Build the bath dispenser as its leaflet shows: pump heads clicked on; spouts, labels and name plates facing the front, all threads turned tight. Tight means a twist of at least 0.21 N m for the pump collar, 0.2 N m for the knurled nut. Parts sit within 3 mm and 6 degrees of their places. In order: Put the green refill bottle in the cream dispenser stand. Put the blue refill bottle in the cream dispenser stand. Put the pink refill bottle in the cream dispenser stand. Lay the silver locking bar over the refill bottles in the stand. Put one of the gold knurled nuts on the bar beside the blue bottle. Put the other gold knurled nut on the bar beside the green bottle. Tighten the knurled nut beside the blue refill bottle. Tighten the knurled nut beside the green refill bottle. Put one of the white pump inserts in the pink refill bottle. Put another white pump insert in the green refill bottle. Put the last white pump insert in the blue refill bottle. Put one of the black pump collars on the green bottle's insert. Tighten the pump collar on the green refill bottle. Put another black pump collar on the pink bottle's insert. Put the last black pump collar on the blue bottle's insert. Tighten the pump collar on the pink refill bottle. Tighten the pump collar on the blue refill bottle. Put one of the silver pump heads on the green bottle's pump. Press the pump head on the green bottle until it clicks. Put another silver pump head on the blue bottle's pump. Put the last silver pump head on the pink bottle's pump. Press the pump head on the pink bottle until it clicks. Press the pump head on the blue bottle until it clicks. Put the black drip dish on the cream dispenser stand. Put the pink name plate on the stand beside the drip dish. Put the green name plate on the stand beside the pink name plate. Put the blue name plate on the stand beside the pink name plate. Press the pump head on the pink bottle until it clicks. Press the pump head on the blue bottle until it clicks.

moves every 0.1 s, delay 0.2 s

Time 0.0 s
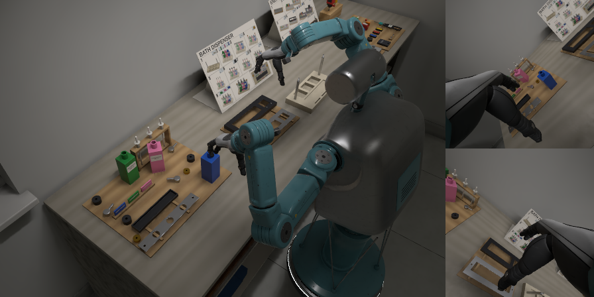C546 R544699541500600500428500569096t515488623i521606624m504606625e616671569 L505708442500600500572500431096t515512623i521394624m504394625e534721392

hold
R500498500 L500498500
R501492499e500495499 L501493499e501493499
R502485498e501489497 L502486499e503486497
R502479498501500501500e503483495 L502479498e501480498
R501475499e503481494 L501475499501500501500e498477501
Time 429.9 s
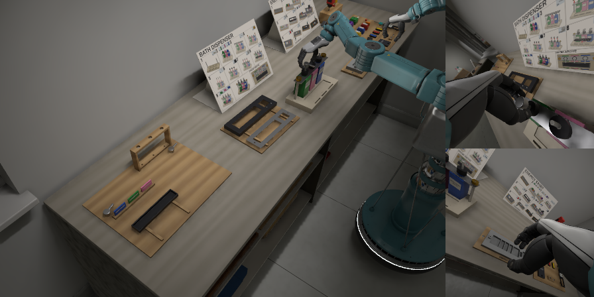C546 R705728665500600500435500576035t515522624i524572625m507572625e795675652 L596735617495600498591505542030t515475624i524431625m506430625e637687557

L500499500
L501491500
L502481501500501499500
L508483504501501497500
L516493507502500496500
L514499506502500497500
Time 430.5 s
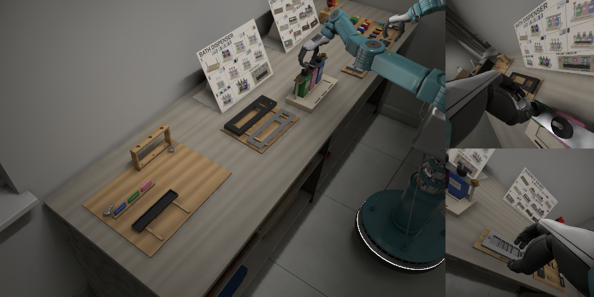C546 R705728665500600500435500576035t515522624i524572625m507572625e795675652 L596731617496600498591505542030t515476624i524431625m506430625e637685557

L507500503
hold
hold
hold
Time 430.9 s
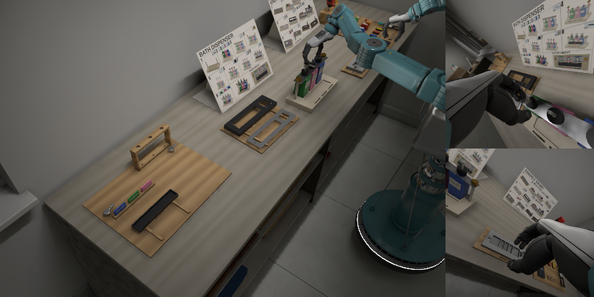C546 R705728665500600500435500576035t515522624i524572625m507572625e795675652 L601730619500600500591500541031t515476624i524431625m506430625e638684558

L500503500
L500505500
L500507500
L500510500i500499500m501500500
L500512500
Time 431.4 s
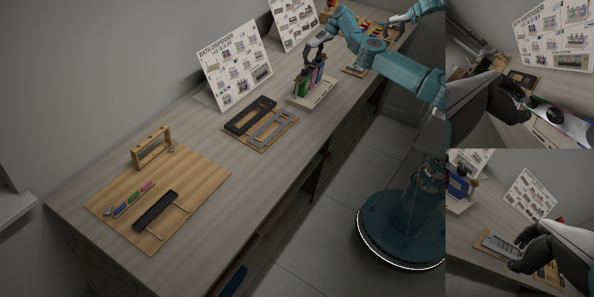C546 R705728665500600500435500576035t515522624i524572625m507572625e795675652 L601730619500600500591500541030t515476624i523431625m506430625e638685558

L500514500
L500516500i501497501m500498501
L500517500i501496502
L500517500i501495502m500496502
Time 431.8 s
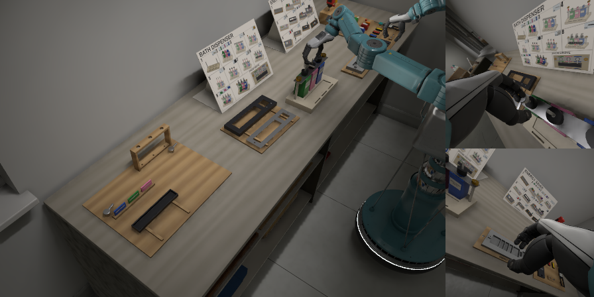C546 R705728665500600500435500576035t515522624i524572625m507572625e795675652 L601731619498600500591502541029t515476624i523433624m507432624e638685558

hold
L501517500i501494503m500495503
Li501493503
Lm500495503
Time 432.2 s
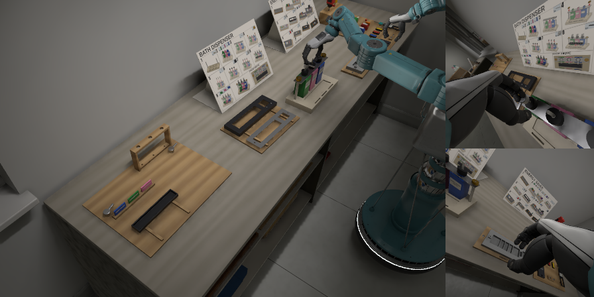C546 R705728665500600500435500576035t515522624i524572625m507572625e795675652 L601731619497600500591503541028t515476624i524433624m506432624e638686558

L500520500i501493502
L499524500
Li501492501m500495502
L499524499
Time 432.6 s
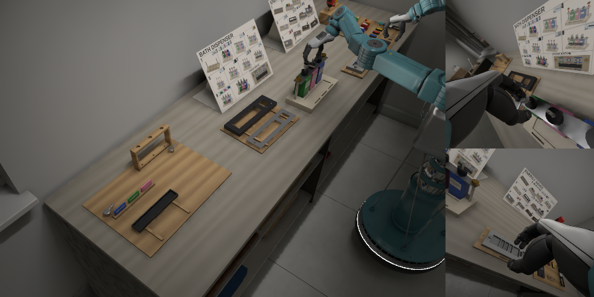C546 R706728665500600500435500576035t515522624i524572625m507572625e795675652 L602731619496600500591503541030t515476624i523432626m507431625e638686558

hold
L498523499i502491502m500495503
L497523499
L497523498m500494503
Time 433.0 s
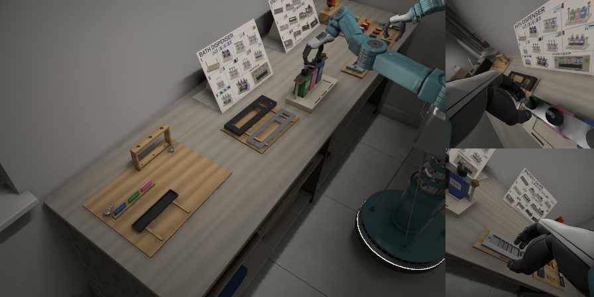C546 R706728665500600500435500576035t515522624i524572625m507572625e795675652 L601731619496600500591504541029t515476624i523432625m506431624e638686558

Li502490503m500493504
Li502489502
hold
Li502488502m500492504
hold
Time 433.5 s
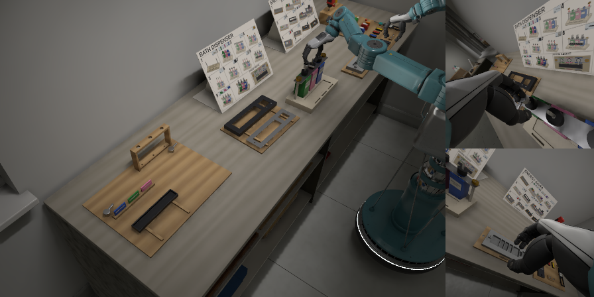C546 R706727665500600500435500576035t515522624i524572625m507572625e795675652 L601731619496600500591504541029t515476624i523433625m506432625e638686558

Li502487502m500491504
L498522499i503487502
L498513499i503486502
L497501499m500491504
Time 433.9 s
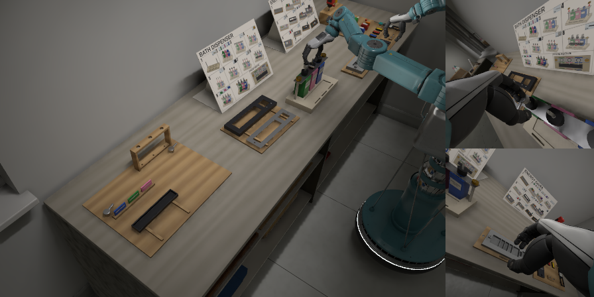C546 R706727665500600500435500576035t515522624i524572625m507572625e795675652 L601731619496600500591504541029t515476624i523432625m506431625e638686558

L497487497500502496500
L499473494501505498500i500498501
L503472487501511499500i498508499m500503498
L506482479500515499500i498511498m500507497
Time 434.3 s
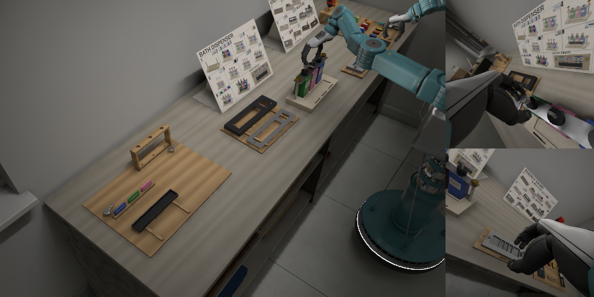C546 R705728665500600500435500576035t515522624i524572625m507572625e795675652 L601729619499600499592501540039t515476624i526419627m506424628e637685557

L506491475500517499500e468492458
L506495473500517499500e472490457
L508498472499517499500e477492458
L508499472499518499500
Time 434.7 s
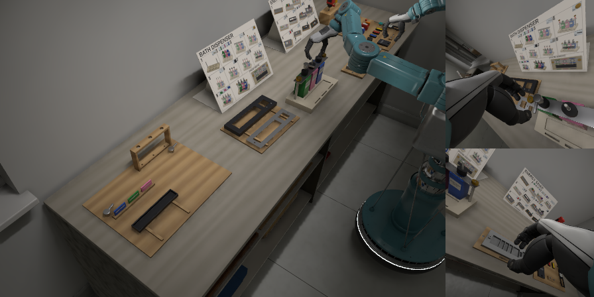C546 R705728665500600500435500576035t515522624i524572625m507572625e795675652 L603720611500600500598500521033t515476624i524429625m506428626e625681544

L508501473500518499500
L507502473500518500500
L507503473500517500500
L507504473499517499500
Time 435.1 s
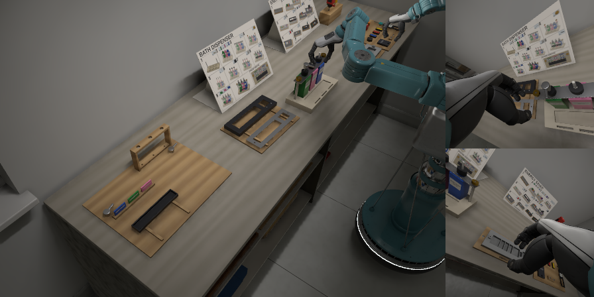C546 R705728665500600500435500576035t515522624i524572625m507572625e795675652 L606719599500600500600500495032t515476624i524430625m506429626e616679526

L507506474499517499500
L507509475500517499500
L505515481500514500500
L503520490500509500500
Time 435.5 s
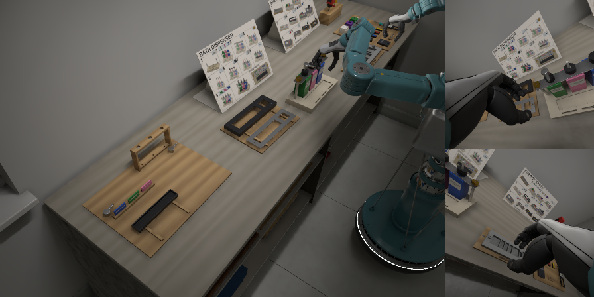C546 R705728665500600500435500576035t515522624i524572625m507572625e795675652 L609721588500600500595500470032t515476624i524430625m506429626e612681510

L501517497
hold
hold
L500500500
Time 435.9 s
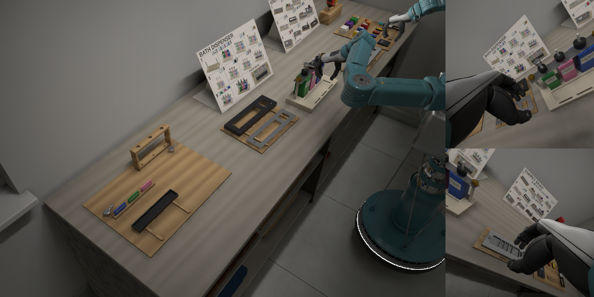C546 R705728665500600500435500576035t515522624i524572625m507572625e795675652 L610727582500600500590500456032t515476624i524430625m506429626e611685501

hold
B500503500
B501508500
B502515500
L499501499 B503522500
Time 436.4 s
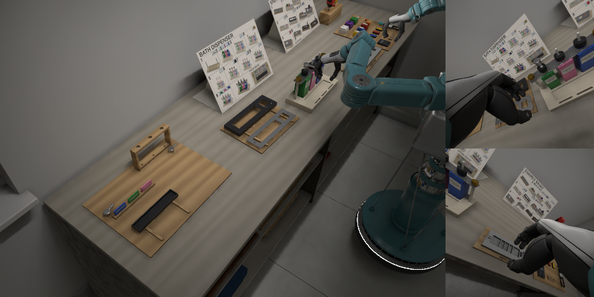C546 R705728665500600500435500576035t515522624i524572625m507572625e794675651 L610728582500600500590500456032t515476624i524430625m506429626e610685501

B504529500
B505535500
B505541500
B506547500
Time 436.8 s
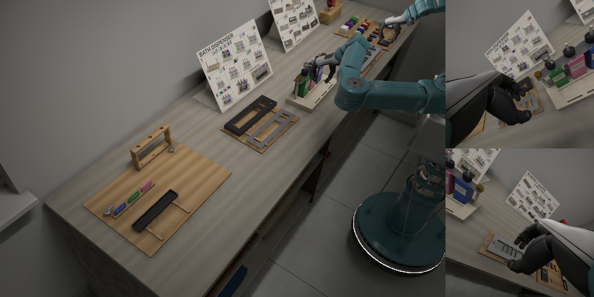C546 R697728660500600500435500576035t515522624i524572625m507572625e787675646 L602728577500600500590500456032t515476624i524430625m506429626e603685496

B506552500
B507556500
B508559500
B508562500
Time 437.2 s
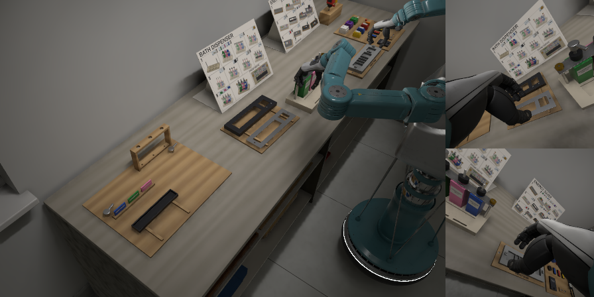C546 R680728648500600500435500576035t515522624i524572625m507572625e770675635 L585728565500600500590500457032t515476624i524430625m506429626e586685484

B508565500
B509568500
B509570500
B509570500
